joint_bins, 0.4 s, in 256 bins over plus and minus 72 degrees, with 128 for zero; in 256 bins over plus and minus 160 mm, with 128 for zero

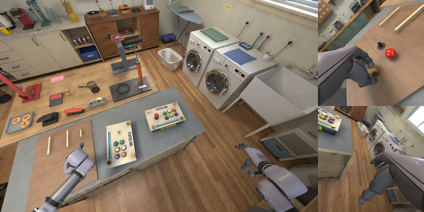R joints -30 65 126 28 -50 44, 399 -421 194, 0 0 -100, 100 0 0, 96, tips 15 -12 123, 26 105 124, 5 106 125, -16 106 122, -40 102 103. L joints -33 39 106 6 -95 134, 179 551 38, 0 0 -100, 49 -87 0, 33, tips 15 -23 125, 23 -71 126, 5 -71 125, -11 -40 66, -27 -38 60. Torso joints 775. Base. Head 11 57. Camera 228 14 855, 53 11 -84, 20 -98 0

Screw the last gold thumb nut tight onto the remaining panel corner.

128 128 128 128 128 128 255 128 128 128 128 128 128 128 128 128 128 128 128 128 128 128 130 124 124 125 130 125 88 128 128 128 128 128 128 128 128 128 128 128 128 128 128 128 128 128 128 128 128 128
